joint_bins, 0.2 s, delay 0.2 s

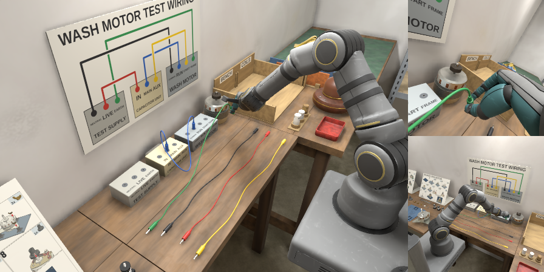R joints 31 41 12 101 59 -31 -16, 579 -256 137, 47 -8 -88, 29 -93 24, 3, tips 11 27 105, 14 47 106, 5 37 57. Torso joints 595. Base. Camera 109 621 742, 46 -66 -60, -83 -56 0

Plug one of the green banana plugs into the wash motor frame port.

124 153 137 90 148 124 121 0 128 129 127 129 127 127 128 128 128 128 128 128 128
